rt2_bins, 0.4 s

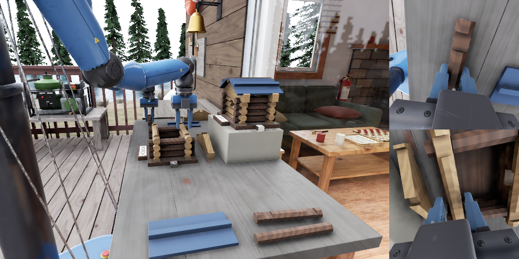R 449 102 110, 0 1 -100, -100 0 0, 36. L 318 485 35, 0 0 -100, 100 1 0, 22. Base. Camera 314 -715 362, 20 93 -31, 98 -21 2

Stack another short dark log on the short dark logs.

0 149 75 142 125 126 163 157 135 99 158 129 127 91 255 128 128 128
